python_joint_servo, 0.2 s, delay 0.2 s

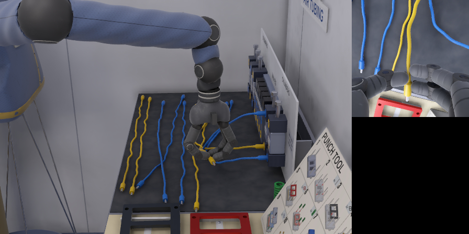R joints 114 50 -123 96 -75 11 118, 796 -443 101, 2 -4 -100, 97 25 1, 2, tips 0 -14 159, 15 8 160, -15 12 160. Torso joints 648. Base. Camera 774 -1792 821, -5 91 -40, 100 4 -3
arm.servo_j([1.984, 0.872, -2.151, 1.668, -1.305, 0.190, 2.063])
arm.gripper.move(0.002)
arm.move_thumb(0.000, -0.014, 0.159)
arm.move_index(0.015, 0.008, 0.160)
arm.move_middle(-0.015, 0.012, 0.160)
torso.move(0.648)
base.move(0.000, 0.000, 0.000)

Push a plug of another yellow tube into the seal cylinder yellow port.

arm.servo_j([2.032, 0.859, -2.150, 1.680, -1.327, 0.230, 1.776])
arm.gripper.move(0.000)
arm.move_thumb(0.000, -0.011, 0.157)
arm.move_index(0.015, 0.005, 0.159)
arm.move_middle(-0.015, 0.010, 0.159)
